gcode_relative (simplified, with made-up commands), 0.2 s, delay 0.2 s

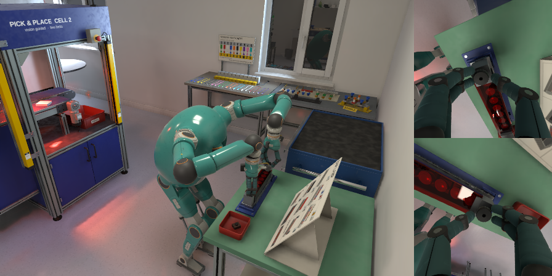R 437 -251 104, 1 1 -100, 54 -84 0, 29, tips 0 -24 145, 12 23 146, -12 23 146. L 438 10 103, 0 0 -100, 93 -38 1, 28, tips 0 23 145, 12 -22 147, -12 -23 146. Base. Camera 773 -1204 874, -45 77 -46, 86 51 1

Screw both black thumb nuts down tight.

T1 G91 G1 X-0.4 Y-0.8 Z0.2 A-0.2 B-0.3 C24.4 S29.1
T2 G91 G1 X0.0 Y0.6 Z0.9 A0.0 B0.0 C24.4 S29.0
T2 M100 (thumb) 0.0 1.5 0.1
